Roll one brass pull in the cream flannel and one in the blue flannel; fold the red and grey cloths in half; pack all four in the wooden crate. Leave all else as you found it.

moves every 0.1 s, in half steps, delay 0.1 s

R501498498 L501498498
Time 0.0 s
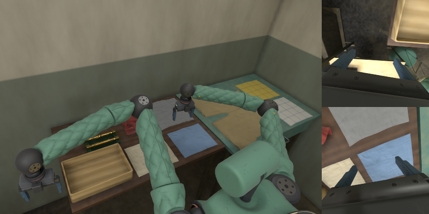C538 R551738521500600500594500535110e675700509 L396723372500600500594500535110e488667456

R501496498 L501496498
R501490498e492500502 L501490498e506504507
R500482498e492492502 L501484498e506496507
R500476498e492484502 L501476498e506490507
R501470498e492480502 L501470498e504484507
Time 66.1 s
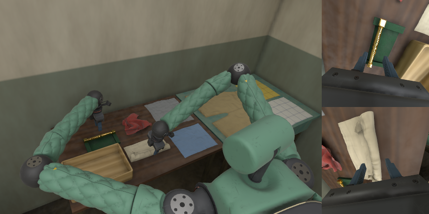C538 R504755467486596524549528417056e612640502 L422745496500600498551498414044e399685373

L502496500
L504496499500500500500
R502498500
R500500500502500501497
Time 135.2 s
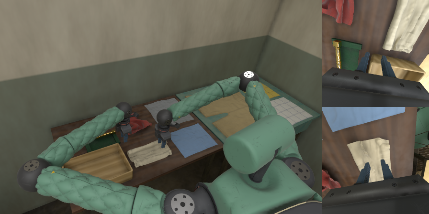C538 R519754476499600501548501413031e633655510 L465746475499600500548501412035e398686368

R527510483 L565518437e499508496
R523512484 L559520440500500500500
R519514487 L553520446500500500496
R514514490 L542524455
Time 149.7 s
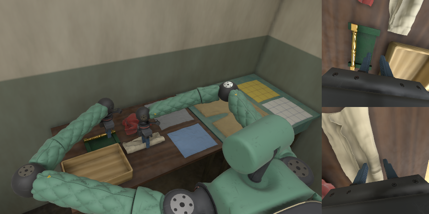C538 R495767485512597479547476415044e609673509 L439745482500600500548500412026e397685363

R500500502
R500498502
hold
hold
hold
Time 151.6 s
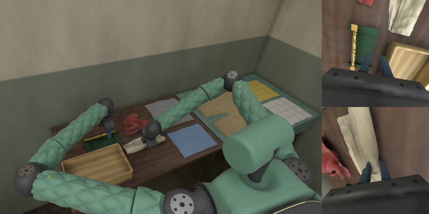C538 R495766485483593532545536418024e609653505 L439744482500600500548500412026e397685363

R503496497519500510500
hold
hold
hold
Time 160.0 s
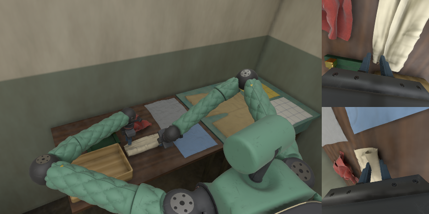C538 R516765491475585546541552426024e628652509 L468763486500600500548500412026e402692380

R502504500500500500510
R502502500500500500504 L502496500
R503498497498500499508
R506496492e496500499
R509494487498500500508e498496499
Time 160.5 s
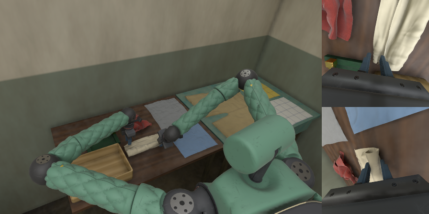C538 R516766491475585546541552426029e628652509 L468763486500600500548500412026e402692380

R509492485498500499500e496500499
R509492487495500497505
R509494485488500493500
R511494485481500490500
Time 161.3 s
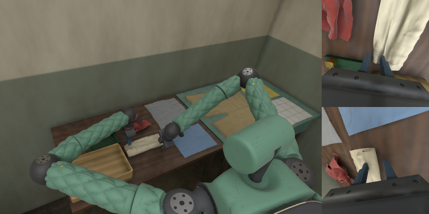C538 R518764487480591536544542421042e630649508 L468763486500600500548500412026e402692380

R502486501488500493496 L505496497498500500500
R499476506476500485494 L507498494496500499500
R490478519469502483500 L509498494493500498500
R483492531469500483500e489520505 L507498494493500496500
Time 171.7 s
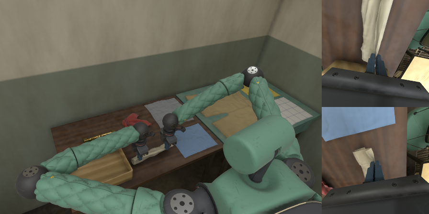C538 R526757472500600501549501413002e634647508 L488757451500600500548500412005e397691365

hold
L502496500
R503500497e490506500 L501498498
R503512495e488510503 L503510495
R504524493 L506526492
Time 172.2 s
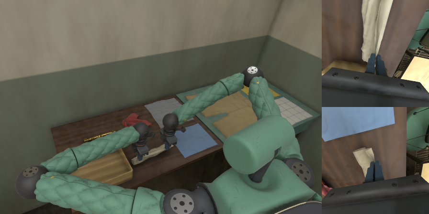C538 R526757472500600501549500413002e634646508 L488757451500600500548500412005e397691365

R505536495 L508536490
R502538500 L506536492
R500536502 L505534495
R502528500 L503528495e504512507
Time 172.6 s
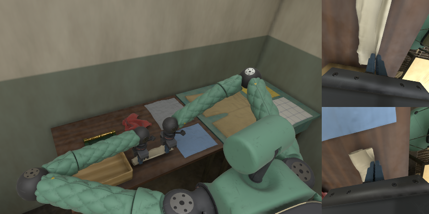C538 R526764471500600501548500413002e632650509 L489764449500600500548500412005e397694364

R502518500 L503520495e504506509
R502510500500500500512 L503516495498500500510
R503504497 L503516495498500500509
R505502495500500500514 L502514493498500500511
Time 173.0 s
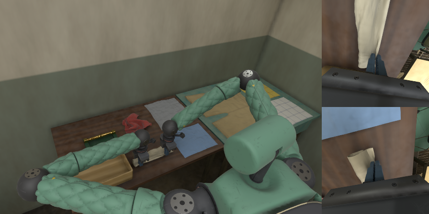C538 R527768471500600501549501413004e631653509 L489767448499600500548501412006e397694365

R504500493 L502510493
R506496490 L506496492
R509496487 L509494487
R511496485 L511496485
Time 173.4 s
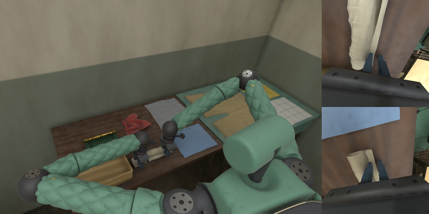C538 R527769470500600501549501413016e631653509 L489769448499600500548500412016e397695364

R510496483 L510496483
R510498483e494500499 L510498483
R510498483 L512498483
R512498483 L512498483
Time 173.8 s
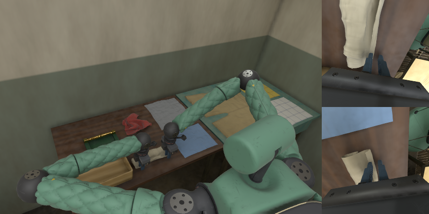C538 R529769467500600501549501413016e631652509 L491769445499600500548500412016e397695364

R512498481 L512498481
R512496483500500500503 L510494483500500500503
R511486485 L509486485
R508472490500500500506 L508474490500500500506
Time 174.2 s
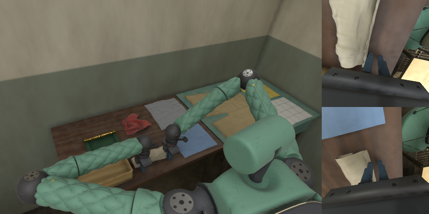C538 R531769464500600501549501413016e631652509 L493769441499600500548500412016e397696363

R503456495 L505456495
R500444502500500500505 L502444501500500500505
R500440508e515472492 L496440507e498472500
R499446513 L492446510
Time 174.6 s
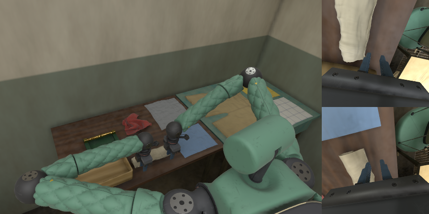C538 R531761463500600501549501413027e633647508 L493761440500600500548500412027e397693362

R499464511 L494462508
hold
hold
hold
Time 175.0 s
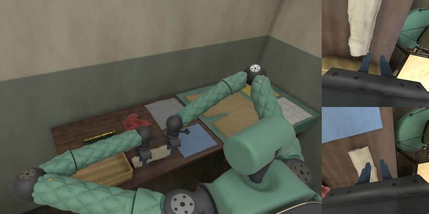C538 R531754465500600500549500413027e636643507 L492754442500600500548500412027e396689361

R493504520500500502510 L493504522500500500510
R483510541500500502520 L484510545500500500521
R481514550 L480514554
R482516544500500500519 L483516547500500500525
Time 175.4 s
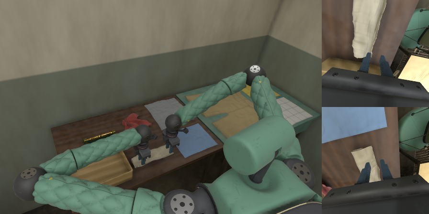C538 R529755469499600501549501413040e636645507 L490755446500600500548500412033e397690364

R485516532e485520506 L487516538
R489518523 L492518527
R494518516 L496518516
R497522511 L496522509
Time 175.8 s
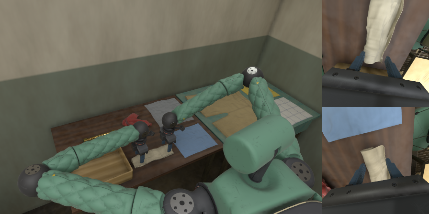C538 R525759477500600500549500413059e634648508 L487759455500600499548499412058e398691367

R498524507 L498522507
R499526504 L499526504500500502503
R501528504 L501528504
R500526502 L500526502e502508510
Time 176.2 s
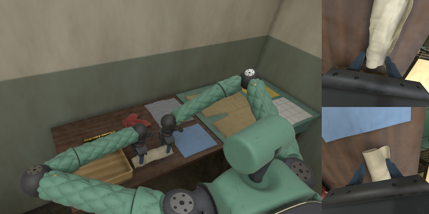C538 R524765479500600500549501413059e632653509 L486765456499600499548500412060e398695369

R502516500 L500516500
hold
hold
R501498498500500500492 L504496499500500500489
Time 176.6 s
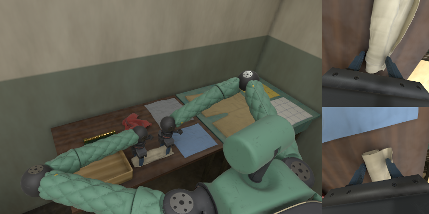C538 R524768479500600500549501413059e632654510 L486769457499600499548500412061e398695369

hold
R502498500
hold
R502496500500500500490 L502496500502500500490
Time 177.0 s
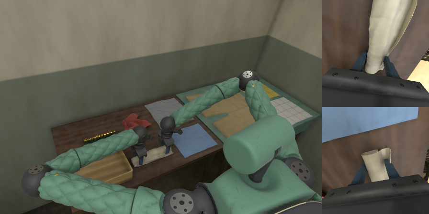C538 R524769479500600500549500413051e632654510 L486769457499600499548500412050e398695369

hold
hold
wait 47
R504498499500500500490 L501498498500500500490
hold
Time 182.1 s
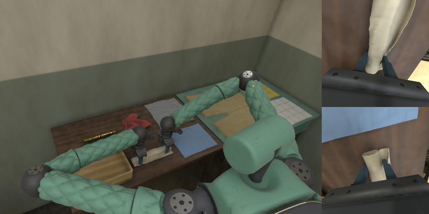C538 R524768479500600500549500413041e632654510 L486769457500600500548500412040e398695369

hold
hold
hold
hold
R501498498500500500490 L502498500500500502490
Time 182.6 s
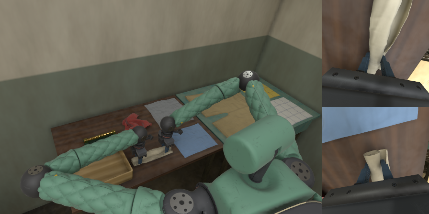C538 R524769479500600500549500413031e632654510 L486769457500600500548500412031e398695368

R501498498500500500490 L502498500500500502490
R502498500500500502490 L504498499500500500490
R502498500500502502490 L504498499500500500490
R501496498500502500490 L502498500500500500490
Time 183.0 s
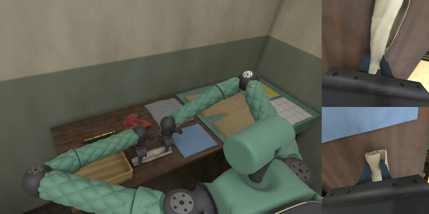C538 R524769479500600501549501413025e632654510 L486769457500600500548500412026e398695369

hold
hold
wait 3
R500490502 L502490501502500501500
R499482504502500501500 L501482504
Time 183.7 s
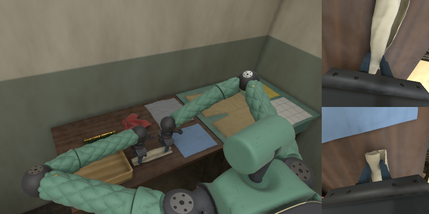C538 R524769479500600501549501413025e632654510 L486769457500600499548499412025e398695369

R498476507 L499476506503502503500
R496474507503502503500e495490497 L498474509505502503500
R492472516507502504500 L494472516509500504500
R486468526512502507500 L488468526514500507500
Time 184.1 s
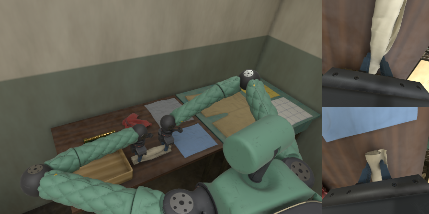C538 R523765481498600503549503413025e632650509 L485765459498600502548502412025e398693368

R481470533515500509500 L483470533515502509500
R480474538517500510500 L482474537517502510500
R480482538517502510500 L482484537519500510500
R481490533519502512500 L486490534519500512500
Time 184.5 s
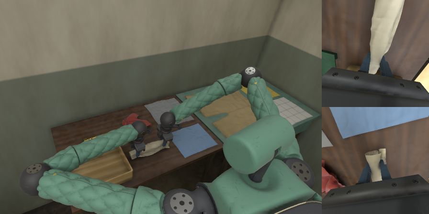C538 R520760487494599512549514414025e632647508 L481760465494599511548512413025e398692369

R484496529519502512500 L487496530519502512500
R487498524517502510500e483500498 L488498526517502510500
R491496515510500508500 L494498516512502507500
hold
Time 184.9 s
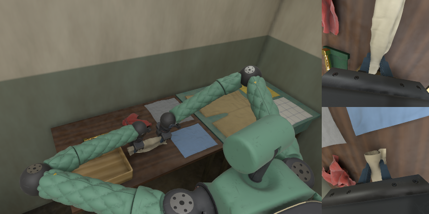C538 R516760494487596525547528416025e631645507 L478760471487596523547527416025e398692369

R502496500
hold
hold
R504504493502502501500 L506506492502502501500
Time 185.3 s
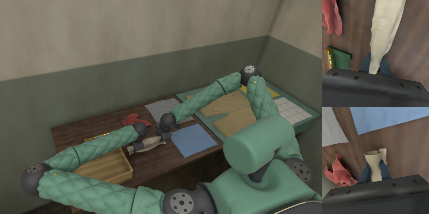C538 R516760494485595527547531417025e631645507 L477760472485596525546529416025e398692369

R507514486505502503500 L509516487505502503500
R511520479 L514520480505502503500e500508498
R515518476 L517518475
R518514471 L520514470
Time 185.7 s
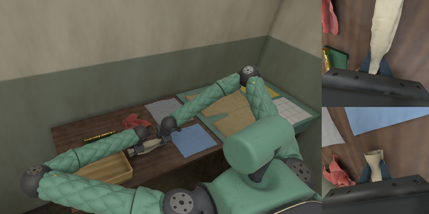C538 R517764492484594529546533418025e629646507 L478764470484595528546532417025e398694368

R519510469 L521512468
R519508467 L521508466
R519506469e494508501 L521506466
R518504471496500499500 L520506470498502499500
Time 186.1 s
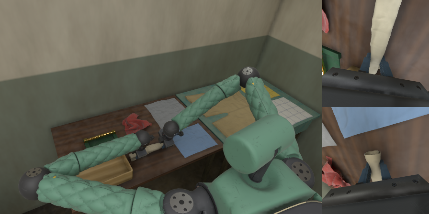C538 R520767486484594529546533418025e630648508 L482766464484595528546532417025e398695366

R517502475491502496500 L517504475493502498500
R512504481479502491500 L512504483481500490500
R507504488470502485500 L509504487470500485500
R504504493470502485500 L506504492470502485500
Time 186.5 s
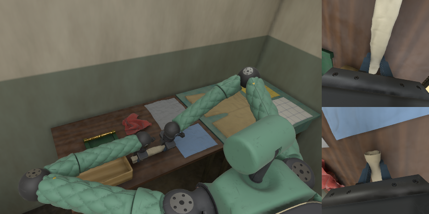C538 R523767482489597521547524415025e630648508 L484767460489597520547523415025e398696366

R505504495474500488500 L505502495476502487500
R503502495479500489500 L505502495481502488500
R503502495481502490500 L505502495483502490500e504496517
R503500495488502493500 L503500497488502495500
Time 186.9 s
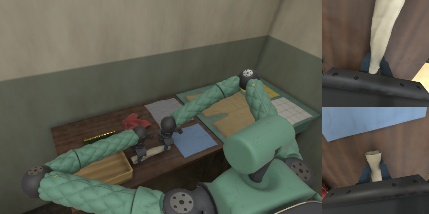C538 R523768481498600503549504413025e631653509 L484768459499600502548502412025e398695369

hold
hold
hold
R501498498498502500510 L503498497502500500510
R501498498498502500508 L503498497500500500508
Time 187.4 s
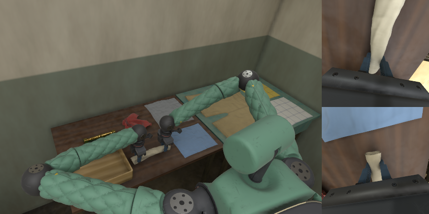C538 R523768481500600501549501413025e631653509 L484768459499600499548500412025e399694370

hold
L502496500500502500496
L502496500
hold
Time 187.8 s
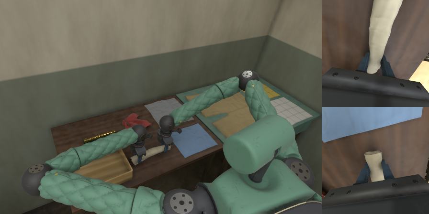C538 R523768481500600500548500412033e631654509 L485768459500600499548500412032e399694369

R502496500500500500511 L504496499500500502512
hold
R502490500500500500514 L502488500500500500516
R504480499e498494499 L501480498
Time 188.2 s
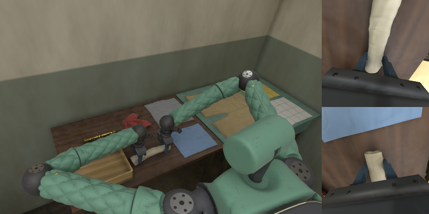C538 R523768481500600500548500412044e631654509 L485768459499600500548500412044e399694370

R503464497e503484497 L501464498
R503450497e505480495 L503452497
R502454500 L504454499
R502474500 L502474500
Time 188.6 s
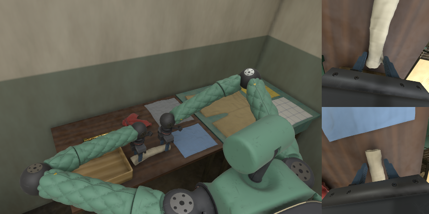C538 R523762481500600500548500412048e633649508 L485762459500600500548500412048e398692369

R502492500 L502492500
hold
hold
R519478510500500500497 L493470512
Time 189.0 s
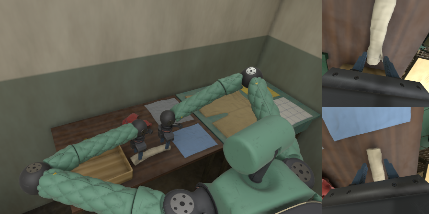C538 R523759481500600500548500412048e633648508 L485759459500600499548500412048e398691369

R534458522500500502496 L481446525
R547452532 L471438534
R551462533 L465450535
R552474537e551494498 L454464538
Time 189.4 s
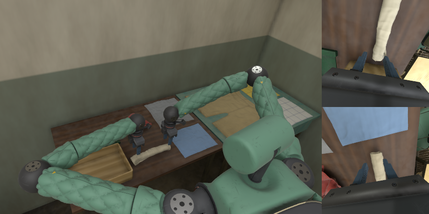C538 R530752486499600500548501412044e645645507 L480750464500600500548500412048e398687369

R556480544501500498496 L443474545500500500497
R563486548 L433480547
R568488551 L425482547e499494504
R573488554 L419482549e499494506
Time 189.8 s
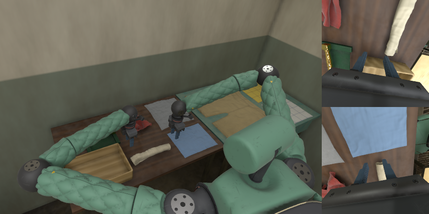C538 R540749494500600501548501412040e655643506 L470746472500600499548499412045e398686369

R576486559500500500496 L415484548
R578490559 L418490545
R579490563e575516488 L418492543
R579490563e568514485 L421498540
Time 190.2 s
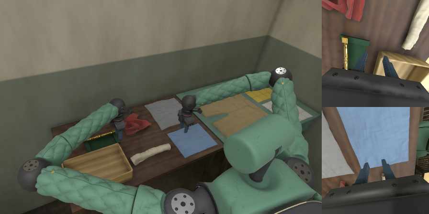C538 R555747506500600501548501412036e673645504 L452743482500600499548499412045e398685368

R577490563500500500496e562514485 L424504535e504502517
R579494563 L426512535e505504521
R577494561 L430516532e506506523
R574496560 L439520527
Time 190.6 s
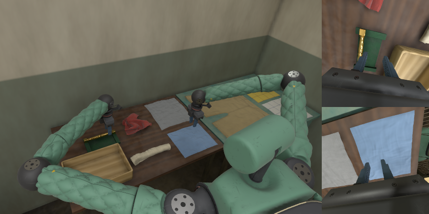C538 R570746519500600500548501412032e688646500 L436745490500600499548499412045e398685369

R567496556500500500496 L453518520
R566498552 L466518514
R564496550 L478516510
R559498549e523514492 L485514506
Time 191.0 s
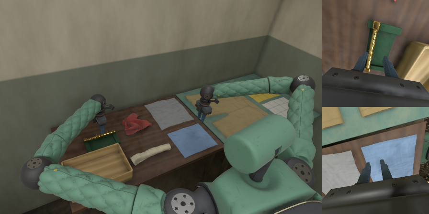C538 R586746532499600500548500412028e703651495 L425750496500600499548499412045e399687372

R557498548502500500497e517512494 L489514505
R556496550e519512493 L490514502
R550496543e514516497 L496512501
R533498527e504512501 L500506500
